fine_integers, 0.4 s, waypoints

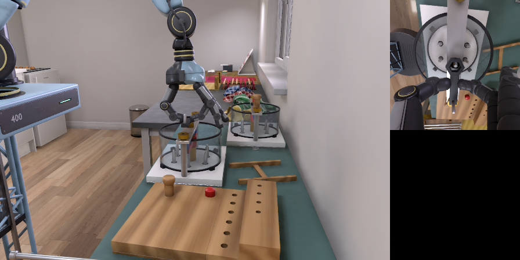R 549 183 164, 6 -8 -99, 100 5 6, 12, tips 0 -20 158, 30 108 170, 0 15 160, -30 94 176. Camera 731 -689 406, -18 94 -29, 98 18 -1
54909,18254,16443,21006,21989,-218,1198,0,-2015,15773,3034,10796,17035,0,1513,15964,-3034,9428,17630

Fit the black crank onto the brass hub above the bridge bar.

55011,18387,16336,20845,21817,-472,19,0,-1084,15314,3034,10818,17035,0,6,15152,-3034,9420,17631
